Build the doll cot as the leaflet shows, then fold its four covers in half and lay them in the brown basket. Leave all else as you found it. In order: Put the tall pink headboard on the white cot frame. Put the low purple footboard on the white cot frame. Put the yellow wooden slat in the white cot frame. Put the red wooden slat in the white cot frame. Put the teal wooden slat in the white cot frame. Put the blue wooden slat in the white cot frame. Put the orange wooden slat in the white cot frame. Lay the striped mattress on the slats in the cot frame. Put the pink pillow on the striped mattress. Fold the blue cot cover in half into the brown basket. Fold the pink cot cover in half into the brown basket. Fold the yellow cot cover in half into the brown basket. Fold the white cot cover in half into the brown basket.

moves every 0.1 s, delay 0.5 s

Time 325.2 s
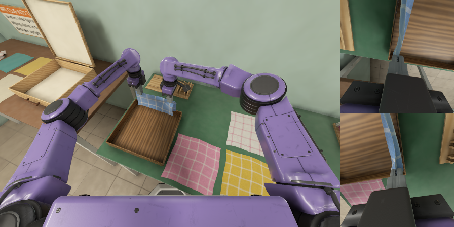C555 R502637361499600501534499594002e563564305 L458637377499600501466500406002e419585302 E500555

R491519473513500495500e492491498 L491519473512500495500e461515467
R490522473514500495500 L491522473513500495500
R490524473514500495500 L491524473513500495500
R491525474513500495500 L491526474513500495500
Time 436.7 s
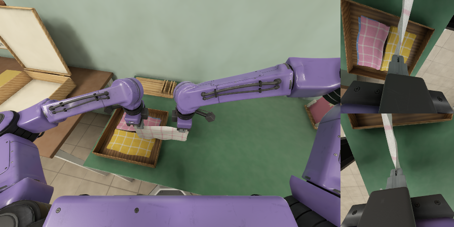C555 R514625311499600500510500600002e590539291 L469625315499600500490500400002e391580287 E500555

R445502479500503501500e446500501 L446501484499503501500e474490441
R445503478500503501500e446502498 L446502483499503501500
R444503477500503501500e446504495 L445503482500503501500
R447504477500503501500e450506494 L448504482500503500500
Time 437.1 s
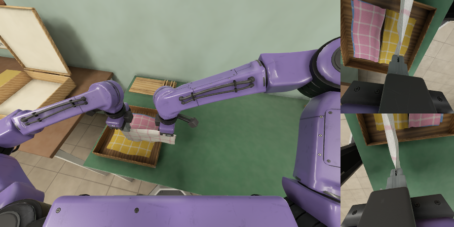C555 R498625305500600501514499599002e577536294 L453625311500600500486500401002e381580275 E500555

R463508482e463507495 L463508486
R481513488e478508498 L481513490
R495518495e489509501 L495519496
R500522499e493510503 L501522499
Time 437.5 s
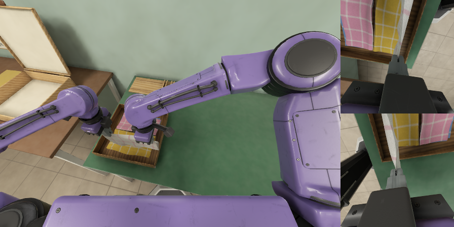C555 R479626298500600500518500598002e557536295 L433626306499600500482499402002e370577255 E500555

R501524501500500500500e494511504 L501523501
R500522502e495511504 L500521502
R501519505 L501518505
R502516508 L502515508
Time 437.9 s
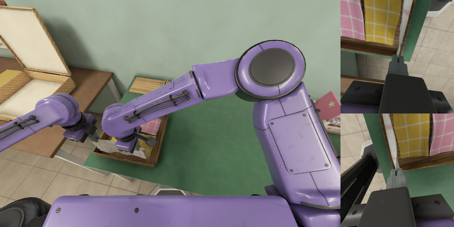C555 R467629293500600500520500598002e544539294 L422629302500600500480500402002e368573239 E500555

R503513510 L503514510500501500500
R502512508500501500500 L503513509
R501510504500502500500 L501512506500502500500
R500510500501502500500 L500510502501502500500
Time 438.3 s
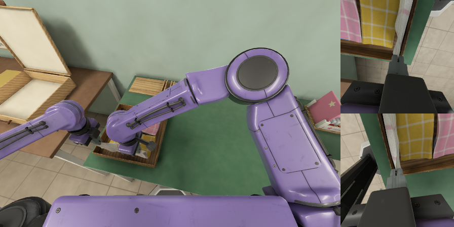C555 R467636292500600500520500598002e541542295 L421636301499600499480499402002e367574238 E500555

L500506500
R500503498
hold
hold
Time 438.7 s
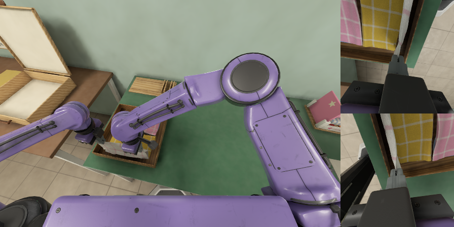C555 R467642295500600500520500598002e540545296 L422642304499600499479499402002e368575242 E500555

R500500500
L500500500
hold
R500499499 L500499500
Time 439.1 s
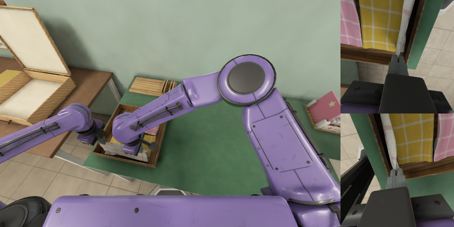C555 R467644295500600501522499598002e539546296 L422644305499600500477500403002e368576243 E500555

R500494498 L500493498
R500488497500499500500 L499486495500499500500
R499482494 L498481491
R499480492e505491498 L498479489
R499481491500499500500 L498480490500499500500
R499484493 L499483491
R499490495 L499489494499499500500
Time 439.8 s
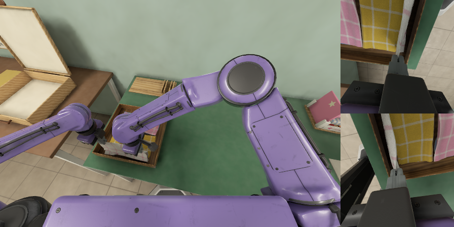C555 R467644294500600501522499598002e539545295 L422643305499600500477500403002e368576242 E500555

R499494497
L500498498
hold
hold
